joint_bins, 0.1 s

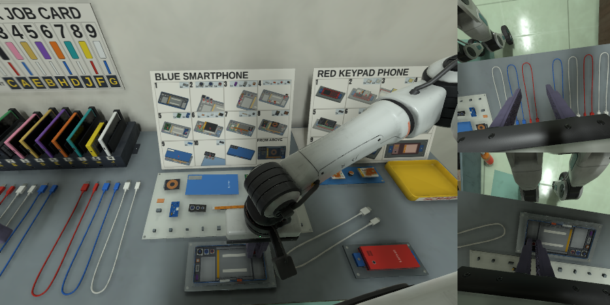R joints 91 35 -114 132 -106 72 -68, 287 -119 23, 0 0 -100, 21 98 0, 9. L joints 118 73 -114 113 98 -90 26, 397 365 165, 0 0 -100, 20 98 0, 60. Torso joints 360. Base. Camera 147 -21 526, 66 -18 -73, -26 -97 0

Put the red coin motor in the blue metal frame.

128 128 128 128 128 128 128 26 128 128 128 128 128 128 128 119 128 128 128 128
